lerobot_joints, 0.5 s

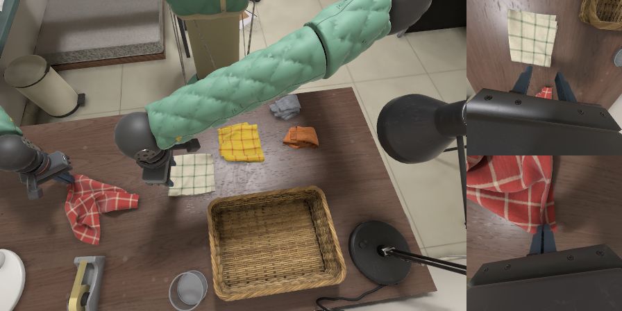R joints 97 67 -117 102 -92 69 10, 723 -496 26, 0 0 -100, 42 -91 0, 2. L joints 98 12 -105 89 98 -76 -22, 779 -140 152, 0 0 -100, 99 -11 0, 46. Torso joints 593. Base. Camera 997 16 740, -40 2 -92, 9 100 -1
{"right_j1.pos": 96.6, "right_j2.pos": 67.2, "right_j3.pos": -117.1, "right_j4.pos": 102.3, "right_j5.pos": -92.5, "right_j6.pos": 68.6, "right_j7.pos": 10.1, "right_grip.pos": 2, "left_j1.pos": 98.1, "left_j2.pos": 12.3, "left_j3.pos": -105.5, "left_j4.pos": 88.8, "left_j5.pos": 98.1, "left_j6.pos": -76.3, "left_j7.pos": -21.7, "left_grip.pos": 42, "t1.pos": 593.1, "forward.pos": 0.0, "left.pos": 0.0, "turn_left.pos": 0.0}

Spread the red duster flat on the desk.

{"right_j1.pos": 96.7, "right_j2.pos": 69.3, "right_j3.pos": -117.2, "right_j4.pos": 105.6, "right_j5.pos": -93.8, "right_j6.pos": 68.8, "right_j7.pos": 14.4, "right_grip.pos": 0, "left_j1.pos": 97.5, "left_j2.pos": 8.1, "left_j3.pos": -105.1, "left_j4.pos": 84.4, "left_j5.pos": 98.6, "left_j6.pos": -76.6, "left_j7.pos": -22.0, "left_grip.pos": 42, "t1.pos": 593.3, "forward.pos": 0.0, "left.pos": -0.1, "turn_left.pos": 0.0}
